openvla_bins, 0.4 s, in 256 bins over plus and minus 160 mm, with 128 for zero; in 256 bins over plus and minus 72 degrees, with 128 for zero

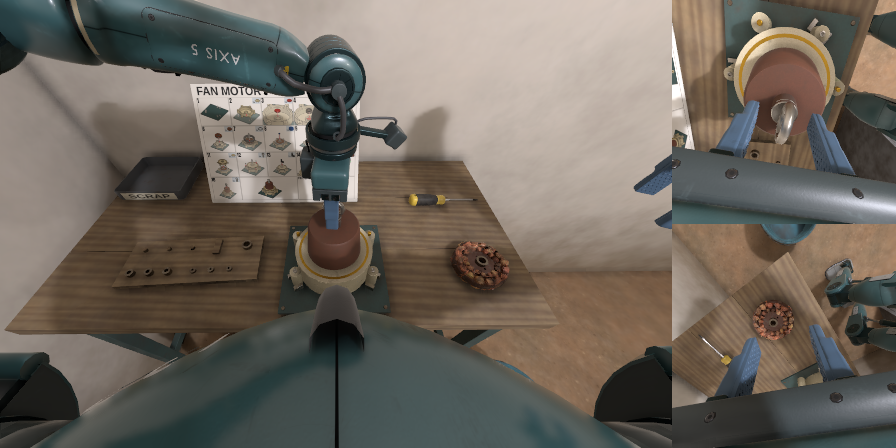R 390 -28 282, -3 63 77, -35 72 -60, 52. L -4 -26 415, 0 64 77, -8 76 -64, 52. Base. Head 0 50. Camera 491, 0 -64 -77

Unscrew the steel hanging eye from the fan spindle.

128 128 128 128 128 128 120 128 128 128 128 162 169 120 128 128 128 128 128
